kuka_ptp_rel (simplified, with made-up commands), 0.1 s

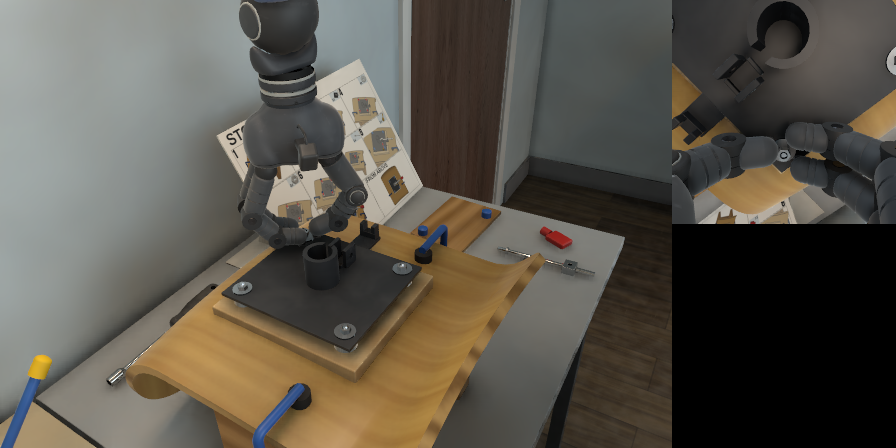R joints 8 120 -15 116 -72 23 119, 490 -688 233, 0 0 -100, 100 -9 0, 7, tips 0 -16 159, 15 10 158, -15 16 161. Torso joints 599. Base. Camera 601 -107 625, -21 -81 -54, -95 29 -7

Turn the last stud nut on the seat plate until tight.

PTP_REL {A1 -0.03, A2 0.78, A3 -0.55, A4 0.05, A5 0.84, A6 0.47, A7 -10.48}
GRIP(10.4)
